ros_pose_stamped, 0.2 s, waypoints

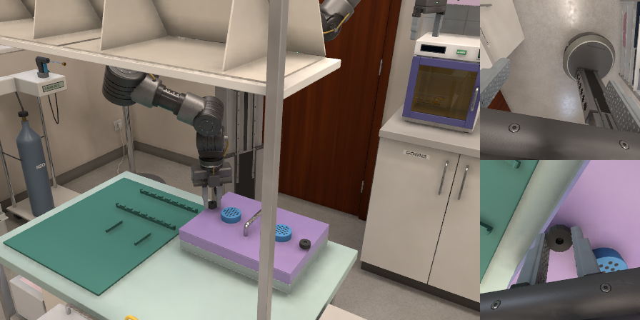R 354 -405 88, 0 0 -100, 34 94 0, 27. L 400 412 511, 0 0 -100, 0 -100 0, 110. Base. Camera 1314 -957 760, -75 51 -43, 56 83 1
right_pose: {position: {x: 0.3536, y: -0.4047, z: 0.0885}, orientation: {x: 0.175, y: 0.985, z: 0.002, w: 0.000}}
right_gripper: {position: 0.0266}
left_pose: {position: {x: 0.3995, y: 0.4121, z: 0.5107}, orientation: {x: 1.000, y: 0.001, z: 0.000, w: 0.000}}
left_gripper: {position: 0.1100}
base: {forward: 0.0000, left: 0.0000, turn_left: 0.000}

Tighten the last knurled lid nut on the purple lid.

right_pose: {position: {x: 0.3527, y: -0.4064, z: 0.0874}, orientation: {x: 0.175, y: 0.985, z: 0.001, w: 0.001}}
right_gripper: {position: 0.0172}
left_pose: {position: {x: 0.3994, y: 0.4115, z: 0.5109}, orientation: {x: 1.000, y: 0.001, z: 0.000, w: 0.000}}
